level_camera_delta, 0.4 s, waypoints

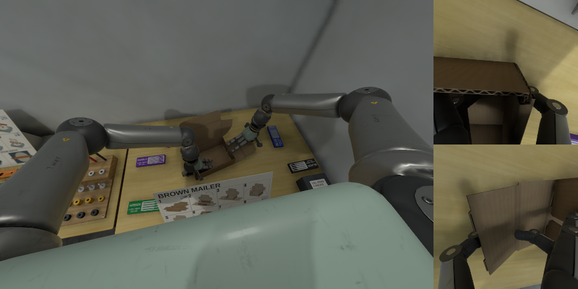R 160 727 453, -21 98 -5, -88 -21 -43, 29, tips 0 -26 128, 23 100 132, 0 21 128, -23 100 132. L -118 753 288, -3 100 -1, -90 -3 -43, 19, tips 0 19 129, 23 -103 129, 0 -18 131, -23 -104 128. Base. Head -12 58. Camera 1537, 0 85 53, 100 0 0

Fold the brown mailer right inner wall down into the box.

R494492498507501494476t500511495i500490508m500486495r500490508 L500507500499500502485t500490494i500501501m500498505r500501501 B500500500
